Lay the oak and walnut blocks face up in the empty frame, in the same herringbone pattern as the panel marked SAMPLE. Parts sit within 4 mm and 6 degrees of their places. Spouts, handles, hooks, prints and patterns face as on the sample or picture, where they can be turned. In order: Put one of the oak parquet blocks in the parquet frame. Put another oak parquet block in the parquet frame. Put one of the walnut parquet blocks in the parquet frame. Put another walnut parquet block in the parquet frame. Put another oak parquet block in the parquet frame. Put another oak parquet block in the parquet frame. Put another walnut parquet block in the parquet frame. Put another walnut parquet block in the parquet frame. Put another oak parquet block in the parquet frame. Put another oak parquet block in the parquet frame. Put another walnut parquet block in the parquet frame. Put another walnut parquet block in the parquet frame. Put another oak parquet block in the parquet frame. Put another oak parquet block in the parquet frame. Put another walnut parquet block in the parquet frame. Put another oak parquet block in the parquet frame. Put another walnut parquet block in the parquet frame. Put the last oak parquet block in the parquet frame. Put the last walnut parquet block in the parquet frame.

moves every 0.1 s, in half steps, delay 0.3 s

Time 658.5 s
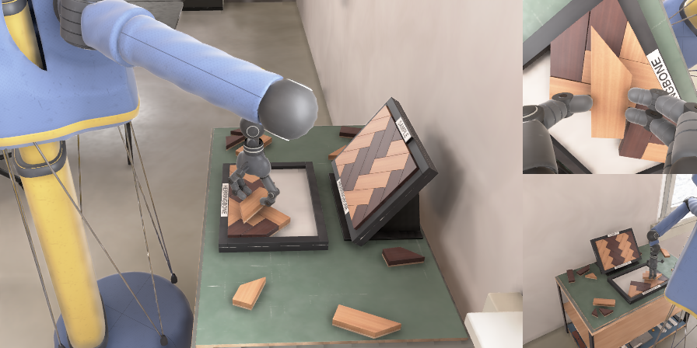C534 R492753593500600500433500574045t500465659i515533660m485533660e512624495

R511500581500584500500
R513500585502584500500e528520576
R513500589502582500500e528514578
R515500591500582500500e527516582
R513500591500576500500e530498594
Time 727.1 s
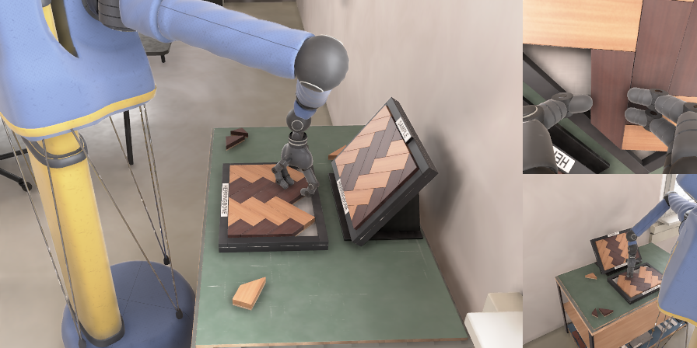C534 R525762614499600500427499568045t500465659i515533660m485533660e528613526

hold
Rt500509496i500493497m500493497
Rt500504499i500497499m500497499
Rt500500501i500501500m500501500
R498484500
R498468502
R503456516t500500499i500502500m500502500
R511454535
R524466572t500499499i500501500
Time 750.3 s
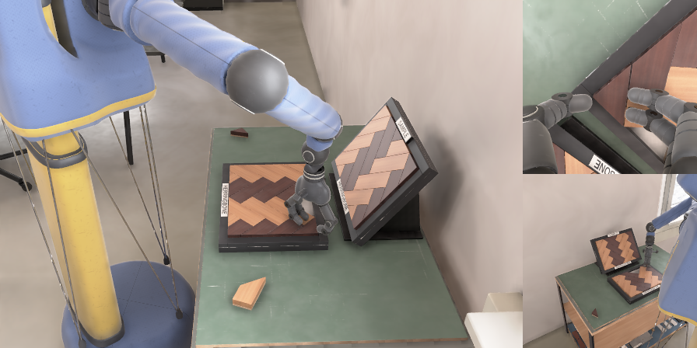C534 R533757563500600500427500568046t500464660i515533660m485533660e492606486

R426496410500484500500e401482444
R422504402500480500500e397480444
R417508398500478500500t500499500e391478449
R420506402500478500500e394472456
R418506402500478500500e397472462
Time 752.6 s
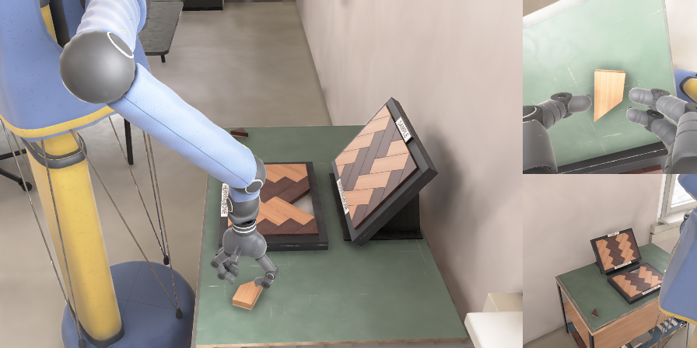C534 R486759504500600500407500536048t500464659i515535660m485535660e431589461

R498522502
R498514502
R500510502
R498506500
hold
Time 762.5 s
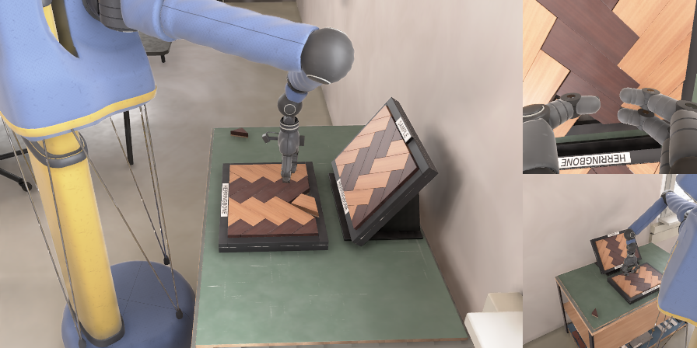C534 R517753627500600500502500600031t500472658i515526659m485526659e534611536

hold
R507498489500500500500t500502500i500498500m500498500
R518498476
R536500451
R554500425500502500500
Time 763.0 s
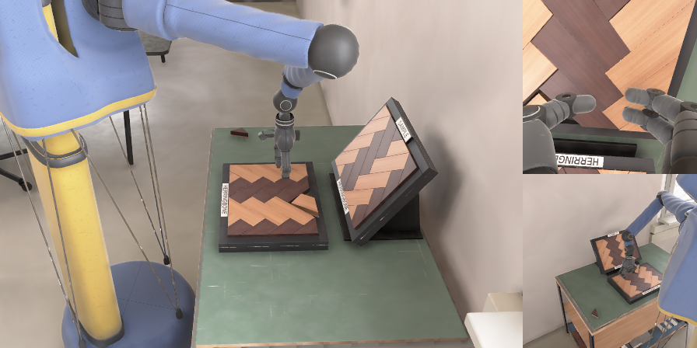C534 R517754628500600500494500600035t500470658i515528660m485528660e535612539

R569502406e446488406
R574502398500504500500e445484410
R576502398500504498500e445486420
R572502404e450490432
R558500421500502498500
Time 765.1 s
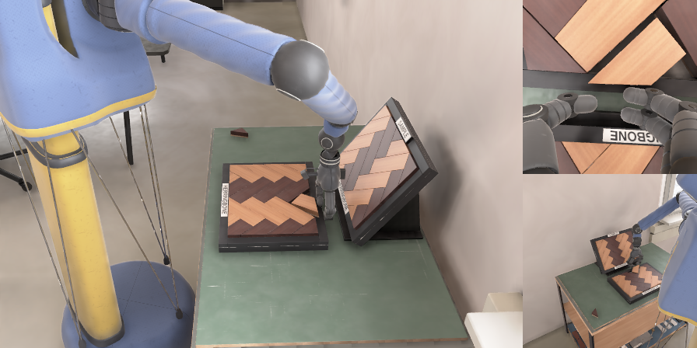C534 R548763587500600500497500600032t500472658i515527660m485527660e515609508

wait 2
R494498498
R490498499
R488496499
R488496501
R488496501
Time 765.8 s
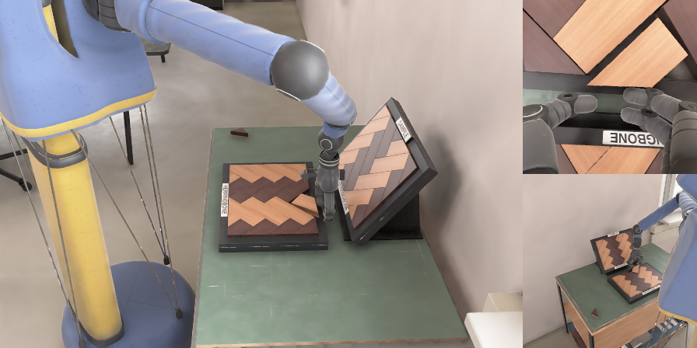C534 R547764586500600500497500600032t500472658i515527660m485527660e515610508

R490498501
R492496501
R492496501
hold
hold
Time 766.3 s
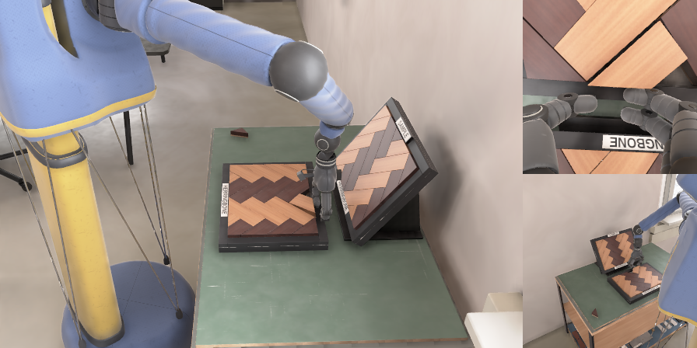C534 R545764586500600500497500600032t500472658i515527660m485527660e515610507

hold
R500494500
R502490500t500498500i500502500m500502500
R500478500
R496466502500498500500
R489454515500492500500
R481452534500482500500e507488507
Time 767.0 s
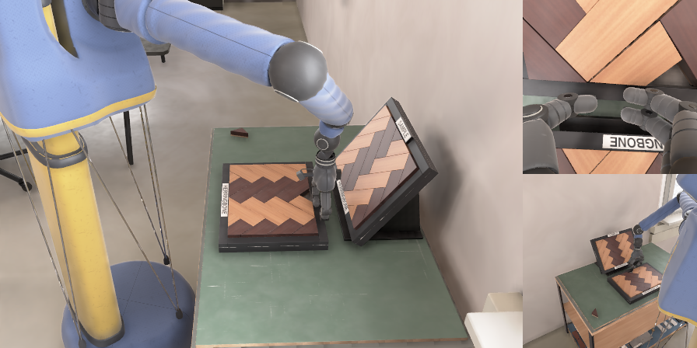C534 R545763586500600500497500600034t500471658i515528660m485527660e514609506

R467464567500470500500
R453480594498458500500
R443494611498448500500
R441500617500442500500e568504595
R439502615500438502500
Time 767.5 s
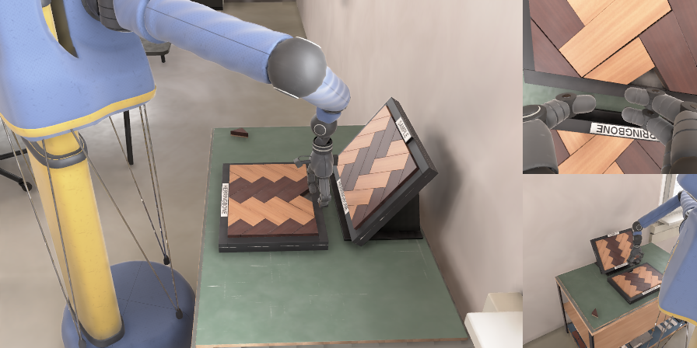C534 R538753599501600500476500597036t500470658i515529660m485529660e518607511

R439500613500434500500
R439500611500432500500
R443500611500430500500e554510616
R445502609500428500500e550504622
R443502609500428502500e542508625
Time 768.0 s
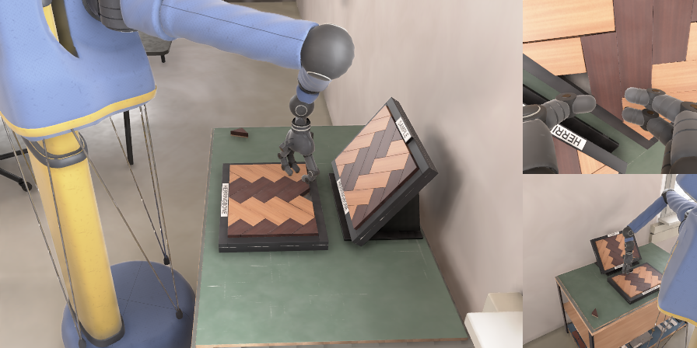C534 R525754626500600500431501572036t500470658i515529660m485529660e536610540

R442500607500428502500e534510624
R444500607502426500500e526508626
R444500607502426500500e521506629
R442502607500426500500e517508629
R442500607500428500500e507510632
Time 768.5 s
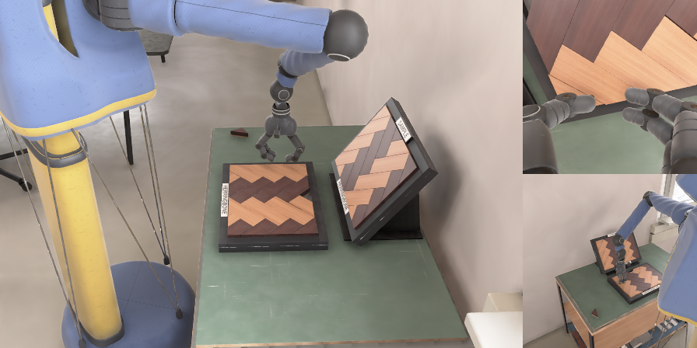C534 R511755655500600499401500514036t500470658i515529660m485529660e547611575

R443500609500428500500e501506632
R443500609500430500500e493506633
R443502611502432500500e483504636
R441502613502436500500e478504630
R441500613500440500500e472502629
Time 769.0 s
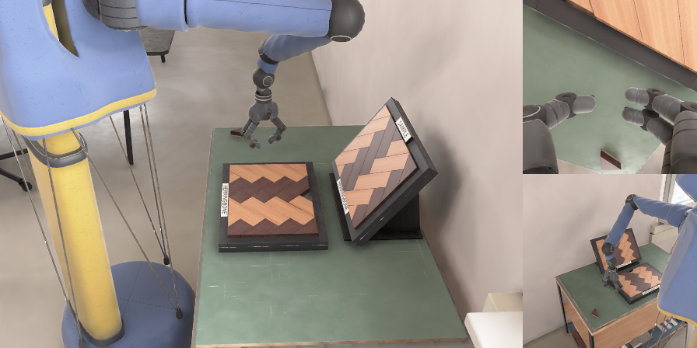C534 R497756684500600499414500448036t500470658i515529660m485529660e548613614

R441500611500446500500e466500625
R444500605502452500500
R453500590502462500500
R461500569502474500500
R474498546502484500500
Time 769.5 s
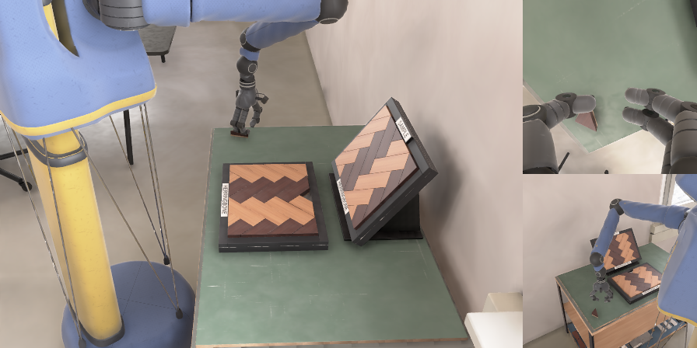C534 R482757714500600499455499411036t500470658i515529660m485529660e540613649

R484498527500492500500
R491498513
hold
R498498502502500500500
hold
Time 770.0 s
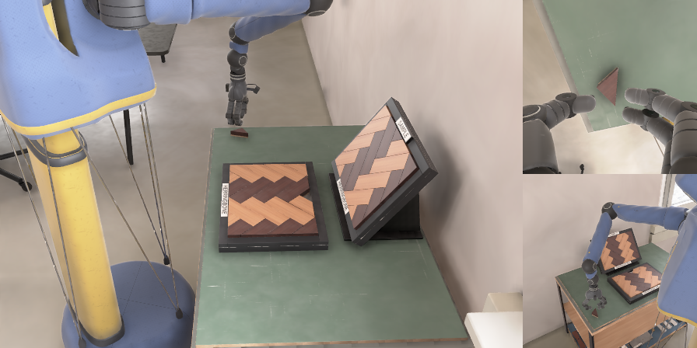C534 R475757728500600499472499404036t500470658i515529660m485529660e535614661

hold
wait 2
R498498498
R500500498
hold
hold
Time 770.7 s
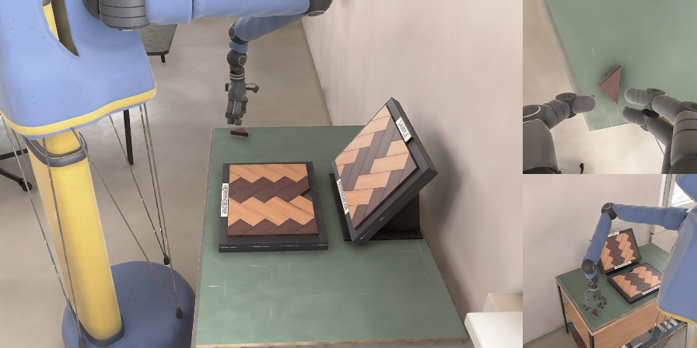C534 R475757729500600500472500404036t500470658i515529660m485529660e535614660

hold
R502512502
R506528502
R506536500
R502534500e494522504
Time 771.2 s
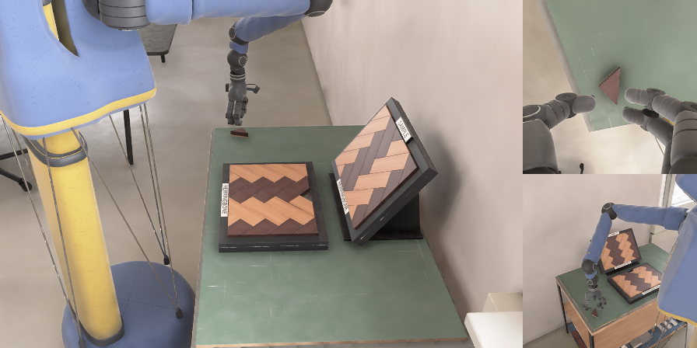C534 R475758729500600500472500404036t500470658i515529660m485529660e535615660

R498528502
R498520502
R498514500
R498508500
R498504500
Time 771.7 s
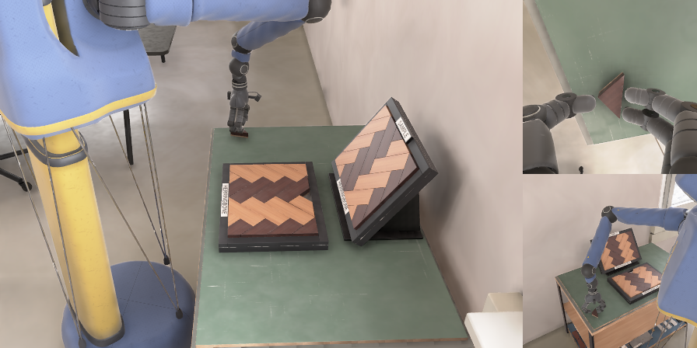C534 R477767729500600500472500404036t500470658i515529660m485529660e534620661

hold
R498498500
Rt500505500i500496500m500496500
Rt500511500i500489500m500489500
Rt500503499i500498499m500498499
Rt500499500i500499500m500499500
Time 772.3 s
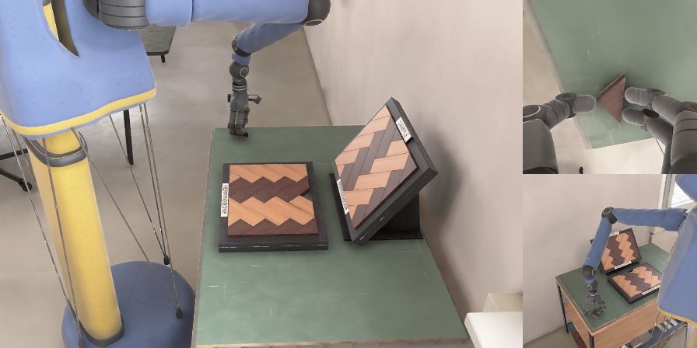C534 R477769729500600500472500404036t500470658i515529660m485529660e534621661

Rt500503497i500497498m500497498
Rt500508496i500494497m500493497
hold
Rt500509496i500493497m500492497
Ri500492497
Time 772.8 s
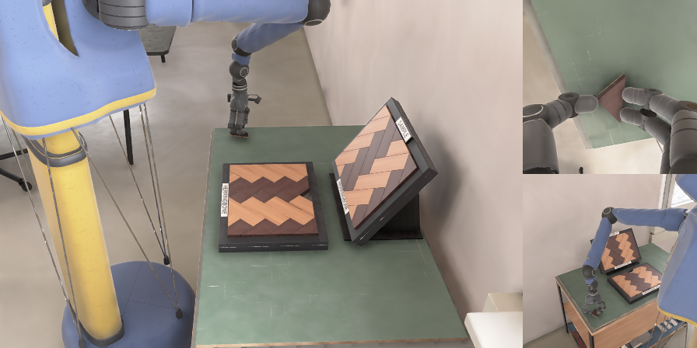C534 R477769729500600500472500404030t500473659i515525660m485525660e534621661

Rt500510496m500491497
Ri500491497
R498496500
R498484500t500511495m500490496
R498468500
R498444500500506500500
R500428496500514500500
R506432479498526500500
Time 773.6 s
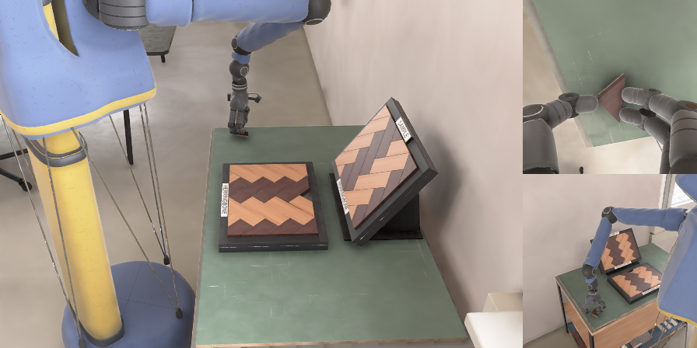C534 R477764729500600500472500404029t500473659i515525660m485525660e534619660

R517448459498538500500e524470452
R529468435498556500500e532486425
R538484419500570500500e534506403
R541496410500578500500e533512393
R539502413498582500500
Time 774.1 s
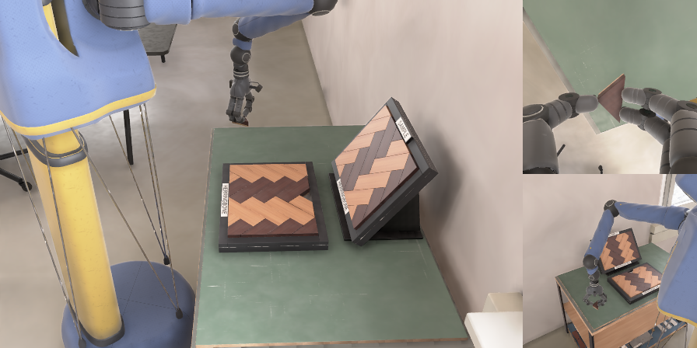C534 R482751718500600500439500420029t500473659i515525660m485525660e540611649

R536502419498584500500
R534502423498584500500
R534502425500586500500e514516397
R534500427500586500500e510508401
R532502427498586500500e508506403
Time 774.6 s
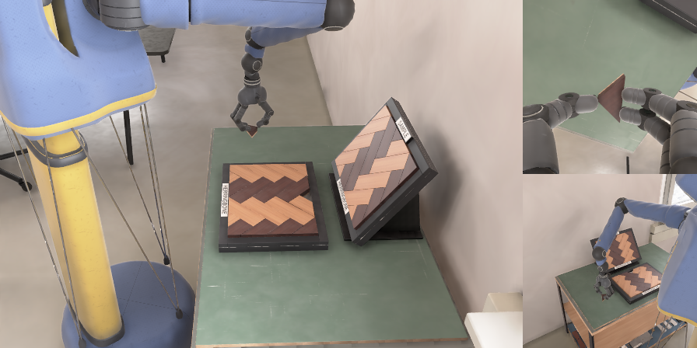C534 R491751698500600500403500477029t500473659i515525660m485525660e547615621

R530502429498586500500
R531500431498586500500
R533500431500586500500
R533500431500586498500e494504402
R530502429498586500500e491500410
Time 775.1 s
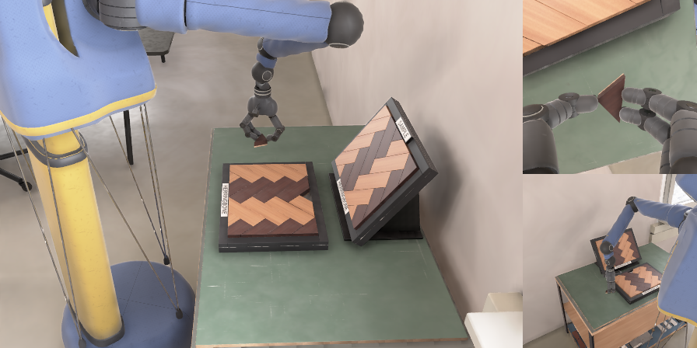C534 R500752678500600500415500553029t500473659i515525660m485525660e548618596

R531500431498588500500e489498409
R531500431500588500500e482502405
R531500431500586498500e480502405
R532500429500586500500e474504406
R532500429500586500500e472500408
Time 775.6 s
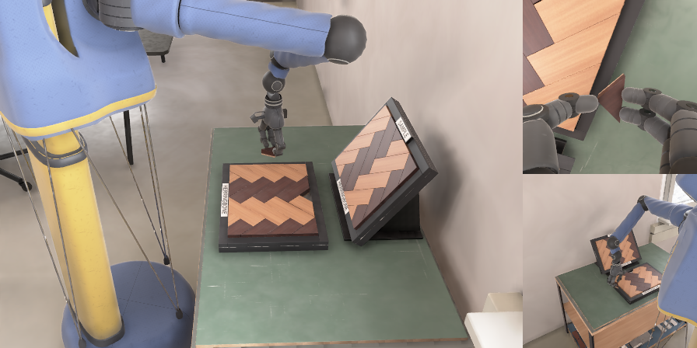C534 R510753658500600500488500599029t500473659i515525660m485525660e546618571

R534500427500586500500e470494406
R534500425500584500500e466494408
R536500421500584500500e462492407
R537500417498584500500
R539500415498582500500
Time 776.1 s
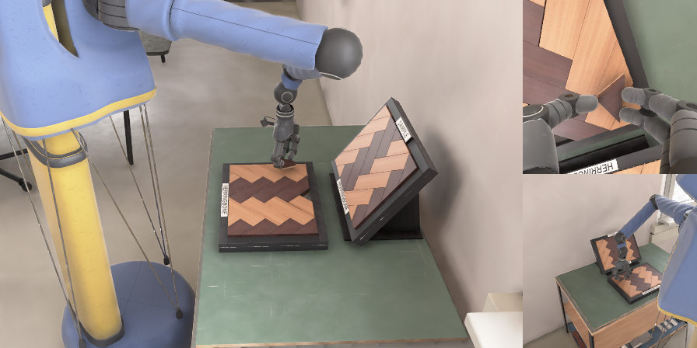C534 R518754640500600500556500583029t500473659i515525660m485525660e538617547

R539502415500576498500t500512493
R537502417500568498500
R532500427500554498500
R525498440500538500500e468486452
R517498459500524500500
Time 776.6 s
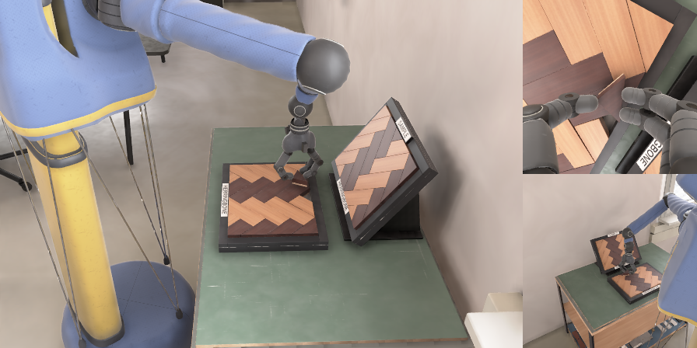C534 R529755618500600500597500525029t500473659i515525660m485525660e527615524

R510498477500514500500
R505498490500508498500
hold
hold
hold
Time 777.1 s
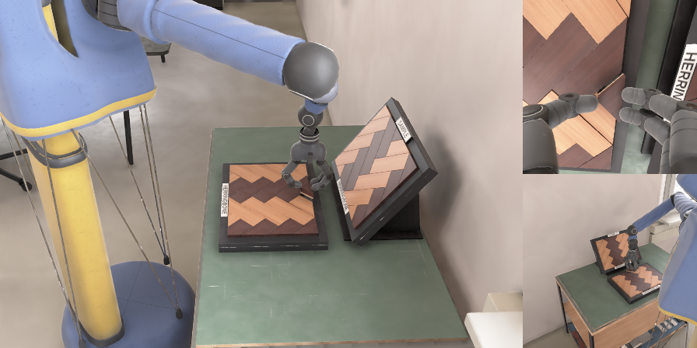C534 R534755607500600500600500503029t500473659i515525660m485525660e521613516

hold
hold
R494496500
hold
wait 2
R498500502
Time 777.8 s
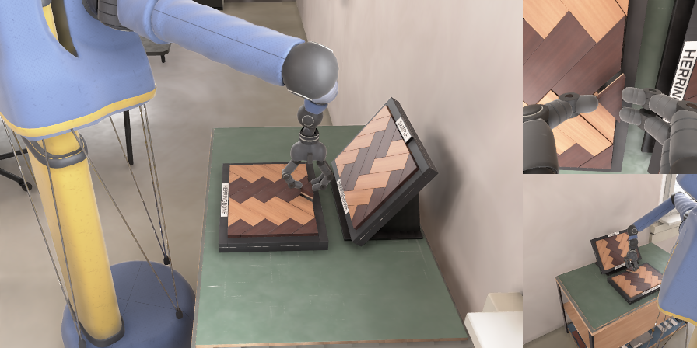C534 R534755607501600500600499503029t500473659i515525660m485525660e521613516

R496504502
R496508502
R496508500
R496508500
R494504498
R494502498
